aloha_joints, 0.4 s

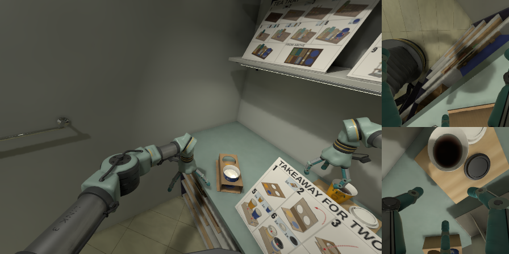R joints 92 74 -102 64 -114 97 12, 439 -640 144, 0 1 -100, -61 79 1, 97, tips 0 -56 146, 49 28 146, -49 28 147. L joints 77 -7 -98 45 -122 91 29, 578 -60 33, 1 0 -100, 100 3 1, 142, tips 0 109 127, 93 -54 131, -95 -55 129. Torso joints 381. Base. Camera 115 -16 657, 83 -11 -54, -13 -99 0
[1.341, -0.120, -1.707, 0.792, -2.135, 1.580, 0.500, 1.00, 0.000, 0.109, 0.127, 0.093, -0.054, 0.131, -0.095, -0.055, 0.129, 1.611, 1.291, -1.787, 1.119, -1.994, 1.697, 0.216, 0.68, 0.000, -0.056, 0.146, 0.049, 0.028, 0.146, -0.049, 0.028, 0.147, 0.381, 0.000, 0.000, 0.000]

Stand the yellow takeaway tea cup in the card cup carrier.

[1.341, -0.120, -1.706, 0.791, -2.135, 1.580, 0.498, 1.00, 0.000, 0.109, 0.128, 0.096, -0.056, 0.128, -0.095, -0.055, 0.129, 1.564, 1.286, -1.787, 0.775, -1.928, 1.694, -0.095, 0.68, 0.000, -0.057, 0.146, 0.049, 0.029, 0.146, -0.049, 0.029, 0.147, 0.381, 0.000, 0.000, 0.000]
